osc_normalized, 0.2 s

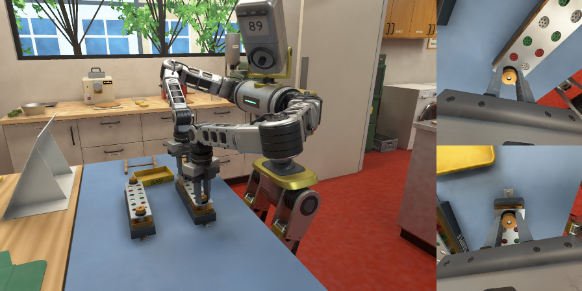R 348 -77 81, 0 0 -100, -99 -14 0, 26. L 358 146 79, 0 0 -100, -92 -40 0, 26. Base. Camera 629 908 513, -37 -87 -31, -92 40 -1

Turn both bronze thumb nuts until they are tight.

[0.000, 0.000, 0.000, 0.000, 0.000, 0.000, 0.35, 0.000, 0.000, 0.000, -0.003, 0.002, -0.004, 0.35, 0.000, 0.000, 0.000]
